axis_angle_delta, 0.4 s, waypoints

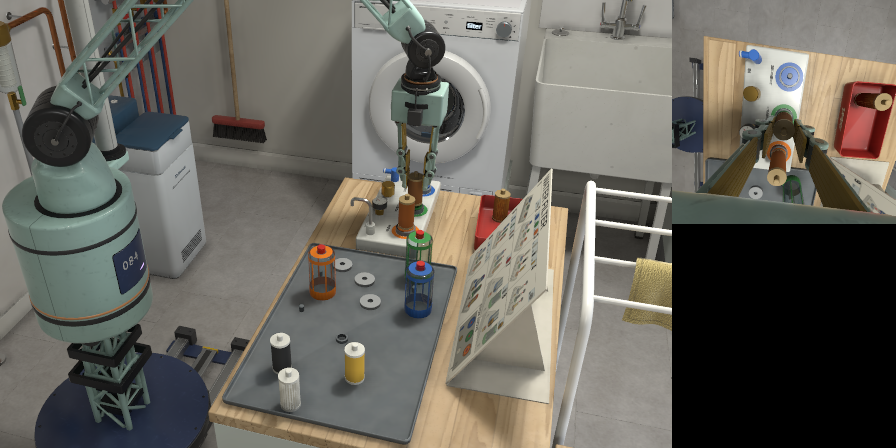R 762 326 133, 0 0 -100, 100 -1 0, 36. Base. Camera 1035 -1215 1035, -25 79 -55, 96 29 -2

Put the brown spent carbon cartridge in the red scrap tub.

position: 3.1 0.2 3.7; rotation: -0.34 0.94 -0.02 0.1; gripper: 2.7
base: 0.0 0.0 0.0
